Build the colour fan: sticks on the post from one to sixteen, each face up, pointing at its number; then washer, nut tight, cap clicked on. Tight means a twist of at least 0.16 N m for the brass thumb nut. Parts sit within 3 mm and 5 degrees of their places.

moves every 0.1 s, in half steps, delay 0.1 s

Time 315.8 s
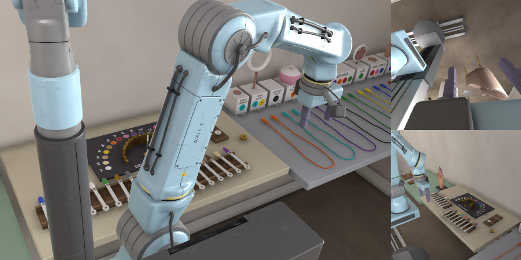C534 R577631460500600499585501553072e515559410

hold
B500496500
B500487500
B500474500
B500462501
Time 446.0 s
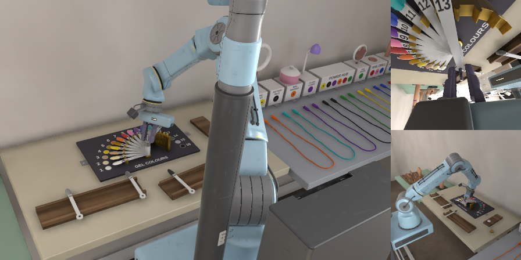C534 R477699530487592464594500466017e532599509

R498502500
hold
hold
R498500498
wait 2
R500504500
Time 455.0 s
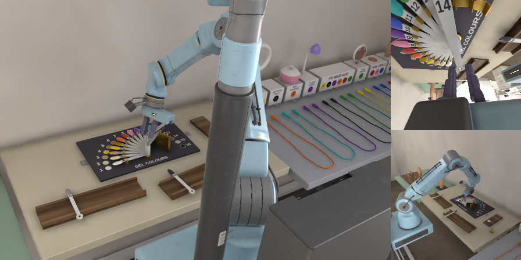C534 R477695530481593468585499447017e534594505

R500520500
R500518500
R500514500
R500510502
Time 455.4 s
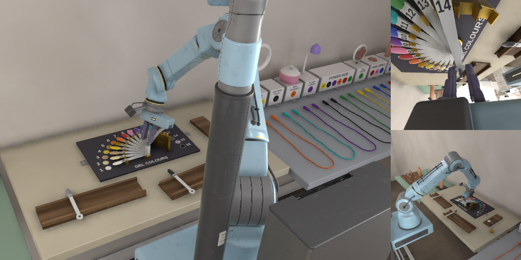C534 R477699530481593468585499447017e534596507

hold
hold
R502502500
hold
hold
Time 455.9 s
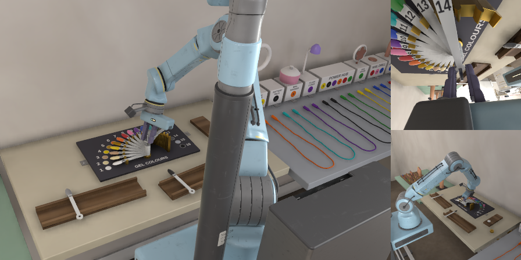C534 R477700530481593468585499447017e534597507

hold
hold
R500504500
R500508500
R500510500
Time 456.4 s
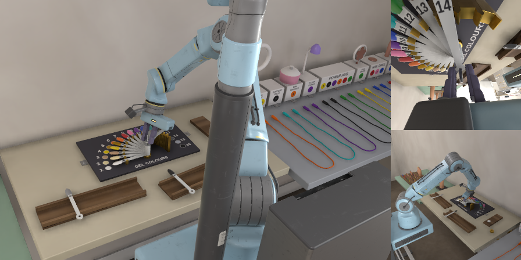C534 R477700530481593468585500447017e534597508

R500512500
R500510500
R500506500
hold
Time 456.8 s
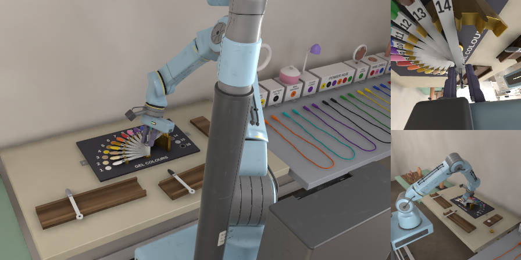C534 R477702530481593468585499447017e533599509

hold
R500500502500500500510
R500500500500500500505
hold
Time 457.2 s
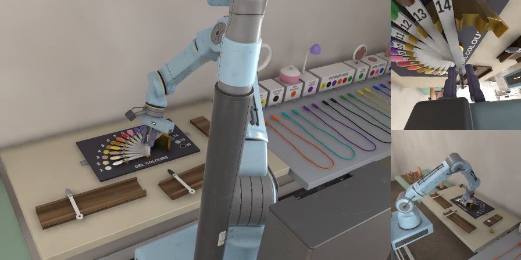C534 R477703531481593468585500447019e533599509

hold
hold
R500498502
R500492502
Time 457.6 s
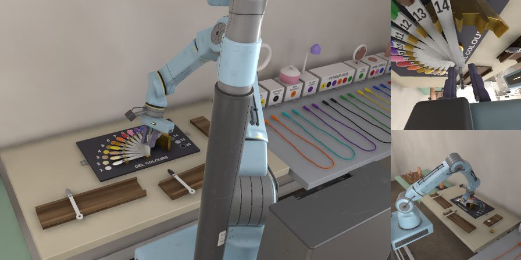C534 R477703530481593468585500447022e533599509

R500482502
R498470498e510486492
R496450491
R490436481500498500500
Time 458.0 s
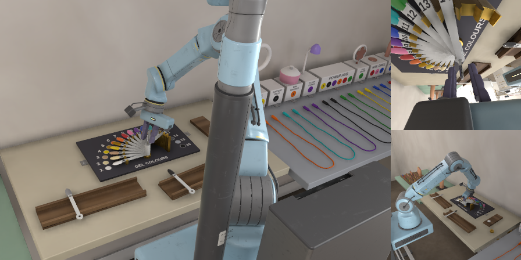C534 R477697530481593468585499447022e534597507

R467452444500482500500
R447478408500466500500
R438496392500456500500
R437500388498450500500e446494484
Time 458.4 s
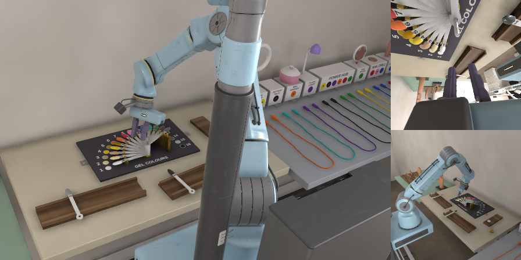C534 R469689516486593466592500462022e530589501

R438504390498450500500e444502485
R440508392500450500500e436506484
R438518392500450500500
R441528395500452500500
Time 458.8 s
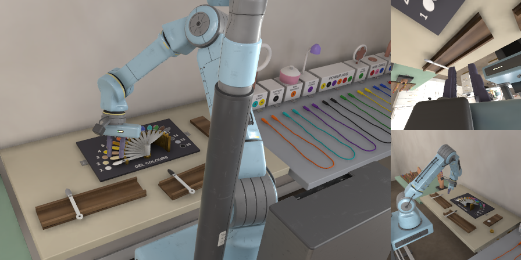C534 R455690492500593463600500500022e517589497

R442538399500452500500
R444542402500452500500
R450542411498456500500
R460540423498464502500e430538484
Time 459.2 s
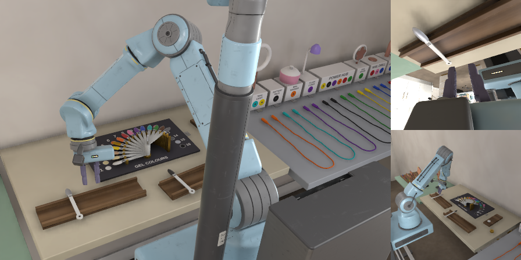C534 R442699470514593465593499535022e498595493

R472538443500476502500e447534488
R483536455500486500500e461526489
R496528472e477518495
R501518488
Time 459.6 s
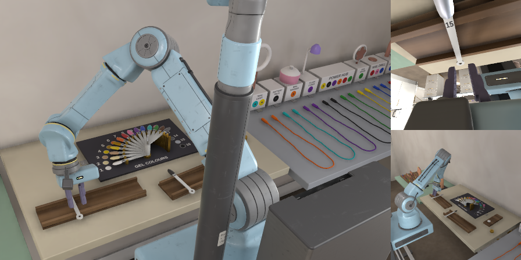C534 R437707458519592467586500550022e485602489

R503508497
R500502498
hold
hold
R506504493
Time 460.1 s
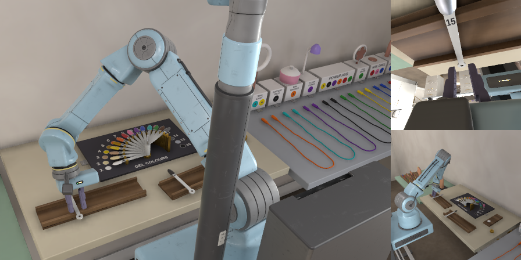C534 R437708457519592467587500550022e484604489

R509508486
R510510484
R509512486502500500500
R506512491
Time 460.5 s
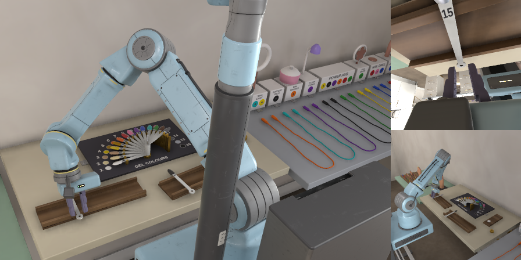C534 R439710455519592467587500550022e483603489

R501510496
R500508500
hold
hold
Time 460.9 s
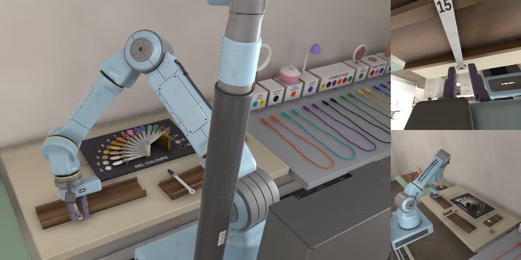C534 R440712453519593468587500550022e482604488

R500500500500500500478
hold
hold
hold
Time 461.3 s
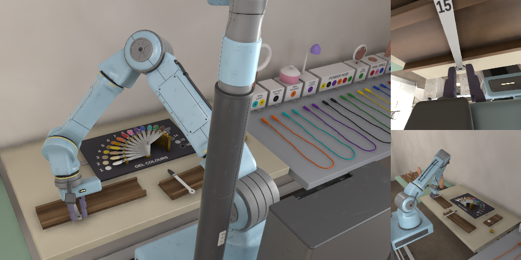C534 R440712453519593468587500550017e482604488

hold
hold
R500488500
R502476502
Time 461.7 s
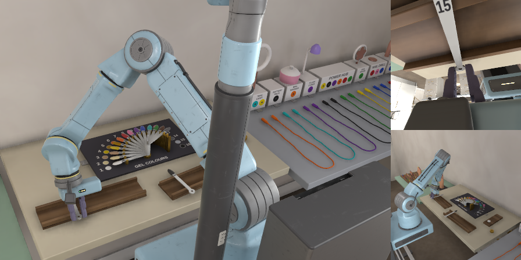C534 R440712453519593468587500550017e482604488

R507458514500506500500
R514442528500514500500
R524428548500528500500
R534426569498542500500e590448518
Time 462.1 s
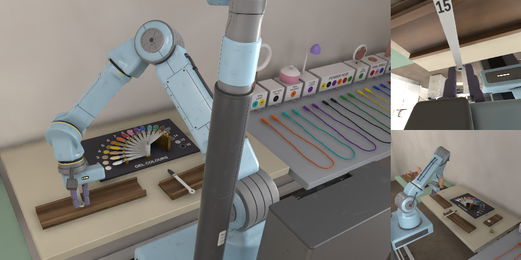C534 R442701458516593467590500543017e488598488

R543436585498550500500e598456522
R548452597500552500500
R549474603500552500500
R552490610500552500500
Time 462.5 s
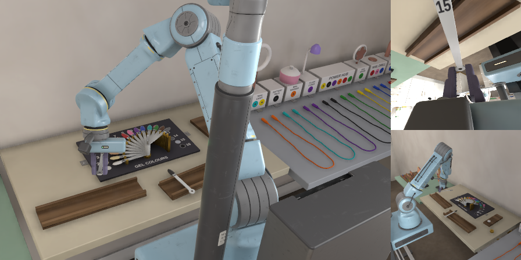C534 R451689477503593463600500507017e508587491

R555498615500552500500
R551500610500552500500e567502523
R553502612500554500500
R553502610500552500500
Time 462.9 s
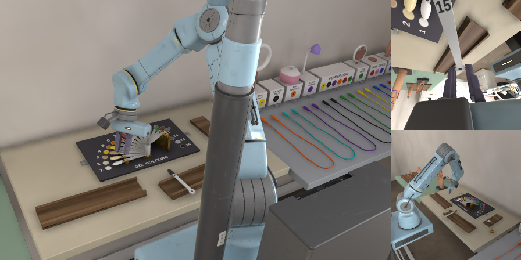C534 R463688501488593464594500467017e524586496

R550500605500550500500
R544500596500544500500
R539502582502534500500
R531504562502522500500
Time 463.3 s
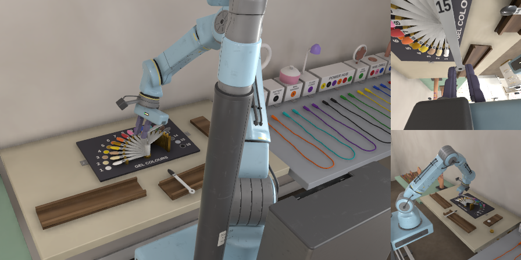C534 R474688524476593471577499436017e534587499

R520508539500512500500
R508510518500504500500
R503514507e506512511
R502516502
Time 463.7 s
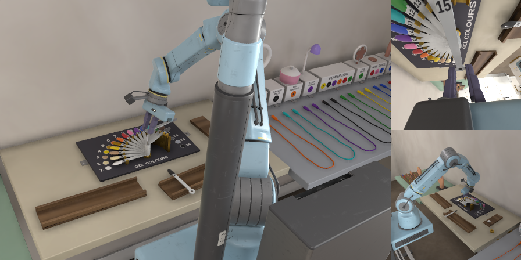C534 R477690531474593473572500430017e536590502

R500512502
R498504500
hold
hold
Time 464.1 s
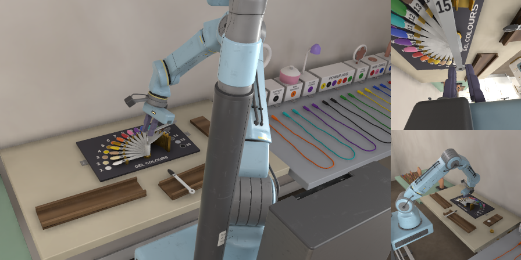C534 R477692531474593473572500430017e537591503

R500504500
R500506498
R500510498
R500512500
R500516500
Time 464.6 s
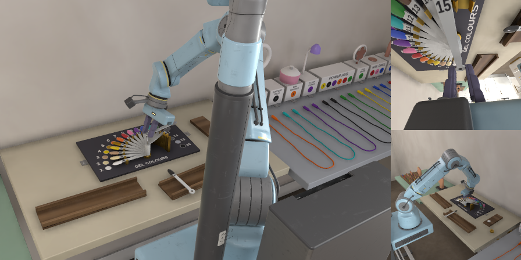C534 R477693531474593473572500430017e537592504

R500520500
R500522500
R500520500
R500512500
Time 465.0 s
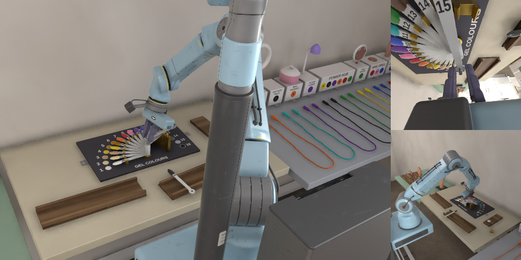C534 R477698531474593473572500430017e536594506

R500508500
R500506500
hold
R500500500
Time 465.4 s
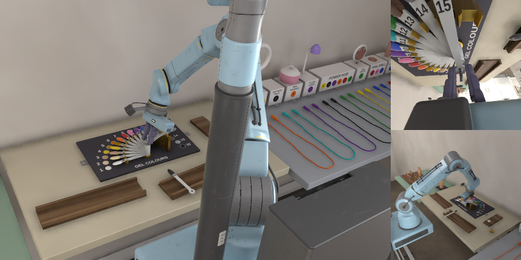C534 R477700531474593473572500430017e536595506

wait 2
R500504500
R500508500
R500510500
R500506500
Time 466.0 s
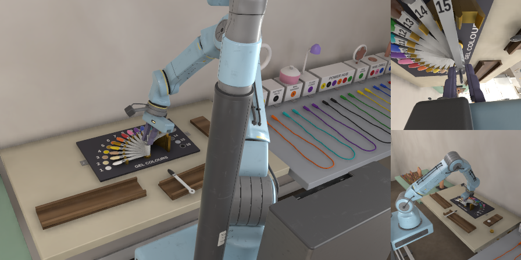C534 R477701531474593473572500430017e536596507

R500504500
hold
hold
hold
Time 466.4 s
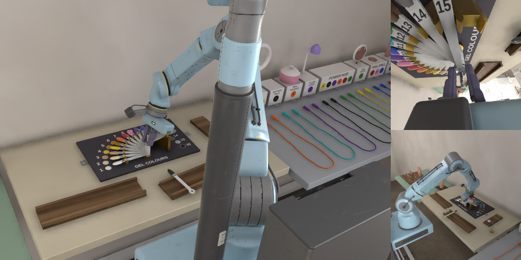C534 R477702531474593473572500430017e535597507

hold
hold
R500500500500500500510
R500500500500500500505
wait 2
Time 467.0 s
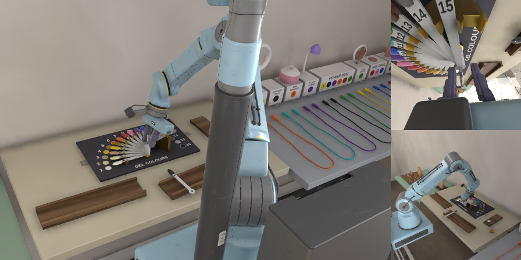C534 R477702531474593473572500430023e535597507

R500498500
R500494502
R498488502
R498480500
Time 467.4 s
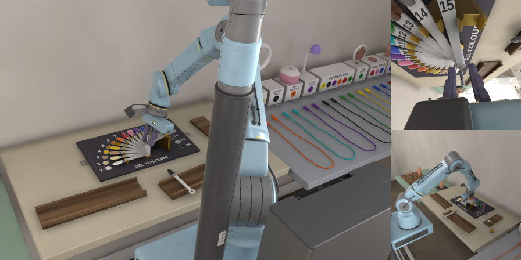C534 R477701531474593473572500430022e535596507

R503462495
R511440488500498500500
R523444472500484500500
R535470454500464500500e528474477
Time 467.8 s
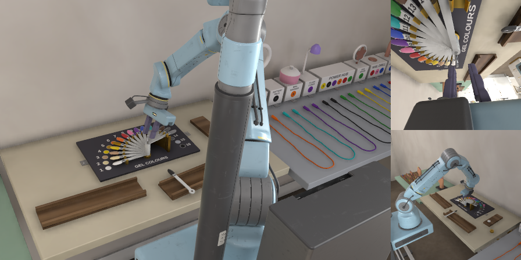C534 R479691529475593473573500432022e537591503

R543494446500452500500e527486490
R545504446498448500500e520490492
R543508446498446500500e514492493
R540514447500448500500e510494494
